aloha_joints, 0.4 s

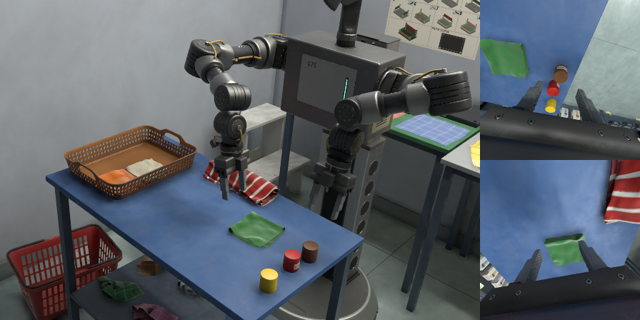R joints 98 4 -103 82 -69 11 75, 547 -1 111, 0 17 -99, -100 -7 -1, 70. L joints 119 39 -125 129 -62 -7 -4, 479 269 148, 26 -1 -97, -3 100 -2, 64. Torso joints 703. Base. Camera 1591 918 947, -67 -58 -47, -68 73 7
[2.078, 0.672, -2.188, 2.244, -1.077, -0.121, -0.062, 0.59, 1.705, 0.078, -1.802, 1.435, -1.204, 0.197, 1.314, 0.64, 0.703, 0.000, 0.000, 0.000]

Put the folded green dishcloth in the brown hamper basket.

[2.078, 0.672, -2.191, 2.249, -1.081, -0.130, -0.092, 0.59, 1.680, -0.072, -1.825, 1.343, -1.188, 0.194, 1.366, 0.64, 0.703, 0.000, 0.000, 0.000]
